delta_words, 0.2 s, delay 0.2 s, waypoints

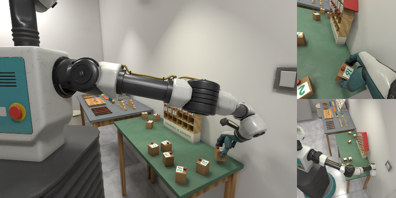R 340 442 706, -32 95 6, 14 -2 99, 40, tips 15 19 124, 23 74 126, 6 74 125, -10 40 63, -21 39 56. Base. Camera 506, 0 24 97, 100 2 0

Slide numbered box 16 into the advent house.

R left 75 up 57 away 53 tipnear 3 ccw 9 tipleft 11 close 14t501516497i499491499m499491497r500500496l500500498 B500500500
